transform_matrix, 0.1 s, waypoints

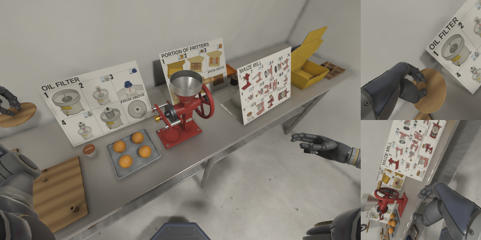R 421 -446 981, 13 99 -8, 84 -16 -52, 42, tips 15 18 124, 24 75 125, 6 76 125, -10 40 66, -21 39 59. L 512 636 1055, 0 0 -100, -97 -22 0, 14, tips 15 -30 124, 25 -59 125, 7 -61 125, -10 -43 56, -22 -42 51. Base. Head 0 50. Camera 110 1 1477, 64 0 -77, 0 -100 0
right matrix: 0.531 0.837 0.134 0.421 -0.004 -0.156 0.988 -0.446 0.847 -0.525 -0.080 0.981; gripper: 0.042; thumb: 0.015 0.018 0.124; index: 0.024 0.075 0.125; middle: 0.006 0.076 0.125; ring: -0.010 0.040 0.066; little: -0.021 0.039 0.059
left matrix: 0.223 -0.975 0.004 0.512 -0.975 -0.223 0.004 0.636 -0.003 -0.005 -1.000 1.055; gripper: 0.014; thumb: 0.015 -0.030 0.124; index: 0.025 -0.059 0.125; middle: 0.007 -0.061 0.125; ring: -0.010 -0.043 0.056; little: -0.022 -0.042 0.051
base: 0.000 0.000 0.000
head: 0.002 0.871

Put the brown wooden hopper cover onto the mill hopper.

right matrix: 0.527 0.838 0.140 0.421 -0.008 -0.160 0.987 -0.447 0.850 -0.521 -0.078 0.981; thumb: 0.014 0.018 0.124; ring: -0.010 0.041 0.066; little: -0.021 0.040 0.059
left matrix: 0.159 -0.987 0.003 0.539 -0.987 -0.159 -0.002 0.582 0.002 -0.003 -1.000 1.135; gripper: 0.000; thumb: 0.016 -0.056 0.114; index: 0.022 -0.046 0.120; middle: 0.006 -0.046 0.118; ring: -0.011 -0.042 0.057; little: -0.021 -0.041 0.052
head: 0.005 0.870
